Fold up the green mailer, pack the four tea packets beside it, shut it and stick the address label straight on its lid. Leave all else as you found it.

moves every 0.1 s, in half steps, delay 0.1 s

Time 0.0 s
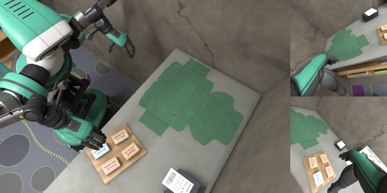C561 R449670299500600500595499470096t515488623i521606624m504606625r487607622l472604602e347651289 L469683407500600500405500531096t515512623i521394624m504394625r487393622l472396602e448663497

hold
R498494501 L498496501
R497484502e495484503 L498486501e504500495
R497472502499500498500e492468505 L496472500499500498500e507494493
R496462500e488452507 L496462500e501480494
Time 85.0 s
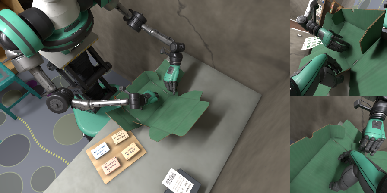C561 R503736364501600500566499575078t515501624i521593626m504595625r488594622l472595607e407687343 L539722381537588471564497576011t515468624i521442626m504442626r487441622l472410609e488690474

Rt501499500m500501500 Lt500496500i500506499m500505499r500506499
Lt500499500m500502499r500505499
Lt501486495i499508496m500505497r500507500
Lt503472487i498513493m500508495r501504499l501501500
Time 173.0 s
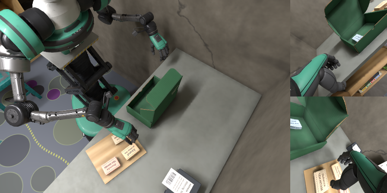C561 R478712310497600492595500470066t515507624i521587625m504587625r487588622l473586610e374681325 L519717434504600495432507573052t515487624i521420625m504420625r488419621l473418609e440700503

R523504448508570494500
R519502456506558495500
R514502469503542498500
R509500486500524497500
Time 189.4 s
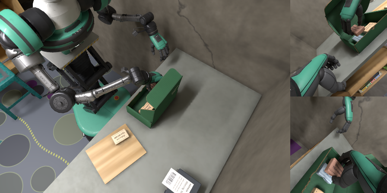C561 R514717377521596484560500580039t516519624i521575625m504571626r487569622l472569609e413681341 L519717434504600495432507573052t515487624i521420625m504420625r488419621l473418609e440700503

R502550496
R500540497
R499522498t499499500i500503500m500503500r500503500l500505501
R500506500t499492500i500508500m500510500r500512500l500512501
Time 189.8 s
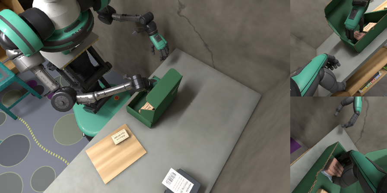C561 R515728376522596484560500580039t516519624i521575625m504571626r487569622l472569609e412684343 L519717434504600495432507573052t515487624i521420625m504420625r488419621l473418609e440700503

Rt499488500i500511500m500515499r501516500l500515500
Rt500489500i500509500r501515499l500515499
Rt500493500m500507500
hold
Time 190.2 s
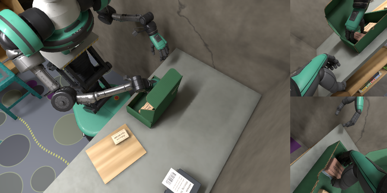C561 R515729376522596484560500580061t515509624i521585625m504585625r488584622l472585610e412684344 L519717434504600495432507573052t515487624i521420625m504420625r488419621l473418609e440700503

hold
hold
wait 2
R500496500
R500476500
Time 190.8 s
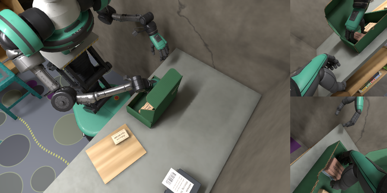C561 R515729376522596484560500580066t515506624i521587625m504587626r488588621l472589609e412684344 L519717434504600495432507573052t515487624i521420625m504420625r488419621l473418609e440700503

R497452500
R492432503
R483424508
R453434508
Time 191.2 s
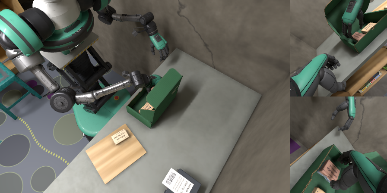C561 R514718376522596484560500580066t515506624i521587625m504587626r488588621l472589609e412682342 L519717434504600495432507573052t515487624i521420625m504420625r488419621l473418609e440700503

R423452501
R409474476
R409492449
R414502427
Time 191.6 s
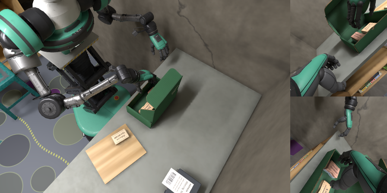C561 R499709374523596484560500580066t515506624i521587625m504587626r488588621l472589609e402682334 L519717434504600495432507573052t515487624i521420625m504420625r488419621l473418609e440700503

R423504415
R427502410
R427502410
R427502410501502502500
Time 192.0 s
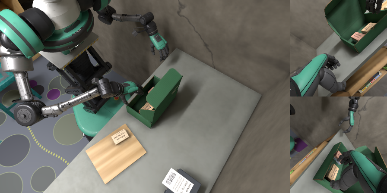C561 R482709356523596484560499580066t515506624i521587625m504587626r488588621l472589609e382680325 L519717434504600495432507573052t515487624i521420625m504420625r488419621l473418609e440700503

R431502412501510502500
R450502420504534505500
R471504432506558508500r500499500
R490506447509572508500
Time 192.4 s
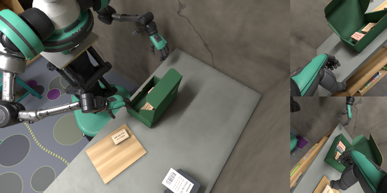C561 R469710338518597482573499568066t515506624i521587625m504587626r488588621l472589609e364674320 L519717434504600495432507573052t515487624i521420625m504420625r488419621l473418609e440700503

R503504460509578506500
R509504466511578504500
R509504466510578503500
R507504467510578503500
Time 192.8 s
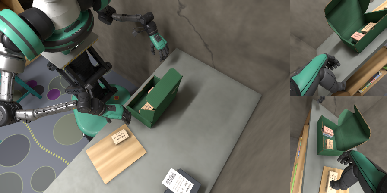C561 R469711329504599485598499518066t515506624i521587625m504587626r488587621l472589609e361674321 L519717434504600495432507573052t515487624i521420625m504420625r488419621l473418609e440700503

R507504467510578500500
R506504465509578498500
R506506465509578496500
R506504468509578496500
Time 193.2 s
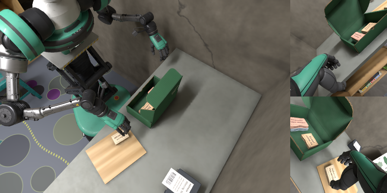C561 R469712321497600492592499461066t515506624i521587625m504587626r488587621l472589609e365680325 L519717434504600495432507573052t515487624i521420625m504420625r488419621l473418609e440700503

R504504469509574496500
R505504474506562495500
R504502482503546498500
R503500490502524499500
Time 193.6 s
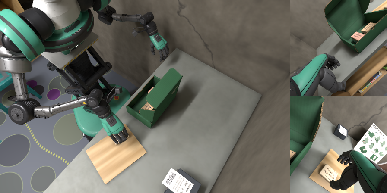C561 R470713316500600500562500422066t515506624i521587625m504587626r488587621l472589609e372686330 L519717434504600495432507573052t515487624i521420625m504420625r488419621l473418609e440700503

R500500497500508500500
hold
hold
R501524502
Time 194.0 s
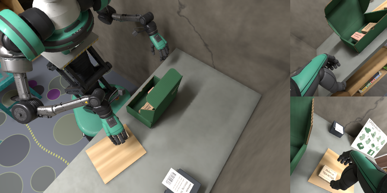C561 R470713315500600500557500418066t515506624i521587625m504587626r488587621l472589609e374687331 L519717434504600495432507573052t515487624i521420625m504420625r488419621l473418609e440700503

R502548503
R502562506
R502564506
R501560504
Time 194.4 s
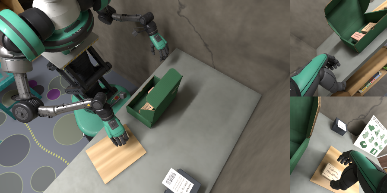C561 R471723316499600500557501418066t515506624i521587625m504587626r488587621l472589609e373689333 L519717434504600495432507573052t515487624i521420625m504420625r488419621l473418609e440700503

R500550500t500502500i500499500m500498500r500499500l500499500
R500538500t500505500i500497500e494502502
R500526500t500502500i500499500
R499512498l500499500
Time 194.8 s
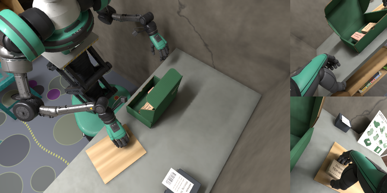C561 R471733316499600500557500418062t515509624i521585625m504586626r488587621l473586610e371691335 L519717434504600495432507573052t515487624i521420625m504420625r488419621l473418609e440700503

Rl500499500
Rl500499500
Rt500502500i500496500m500497500r500497500l499506498
Rt500508500i500494500m500491500r500492500l498501498
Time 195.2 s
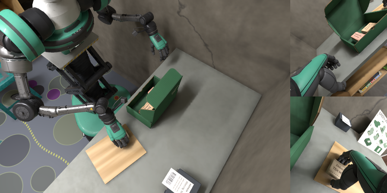C561 R471734316500600500557500418062t515509624i521585625m504585625r488586621l474581611e371691335 L519717434504600495432507573052t515487624i521420625m504420625r488419621l473418609e440700503

Rt500510500m500490500r500490500l498498498
Rt500504500i500495500m500495500r500495500
Rt500504500i500495500m500496500r500496500l500500499
Rt500499500i500500501m500499500r500497500l500497500
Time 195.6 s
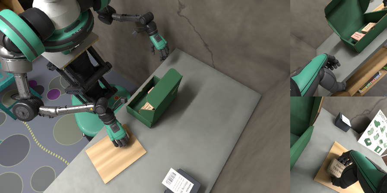C561 R471734316500600500557500418048t515515625i521579625m504578626r488578621l472579609e371691335 L519717434504600495432507573052t515487624i521420625m504420625r488419621l473418609e440700503

Rt500505499i500498500m500498499r500495500l500496500
Rt501511498i500496499m500496499l500494500
Rt501514498i500493499m500495499r500496500
R500490500t501513498
